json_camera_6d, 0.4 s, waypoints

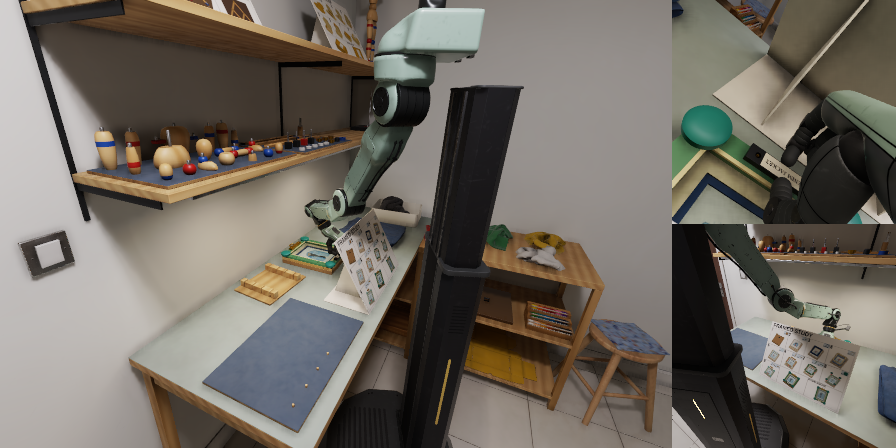R 16 157 1473, -2 92 39, 93 16 -34, 7, tips 23 37 129, 25 71 131, 8 54 75, -14 52 68. Base. Camera 741, 3 -93 -38
{"arm": {"position": [0.016, 0.157, 1.473], "rotation": [0.373, -0.350, 0.859, 0.928, 0.163, -0.336], "gripper": 0.007, "thumb": [0.023, 0.037, 0.129], "index": [0.025, 0.071, 0.131], "middle": [0.008, 0.054, 0.075], "ring": [-0.014, 0.052, 0.068]}, "base": [0.000, 0.000, 0.000]}

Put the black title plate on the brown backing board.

{"arm": {"position": [0.016, 0.149, 1.469], "rotation": [0.372, -0.350, 0.860, 0.928, 0.162, -0.336], "gripper": 0.017, "thumb": [0.023, 0.029, 0.129], "index": [0.024, 0.081, 0.131], "middle": [0.008, 0.053, 0.080], "ring": [-0.014, 0.050, 0.072]}, "base": [0.000, 0.000, 0.000]}
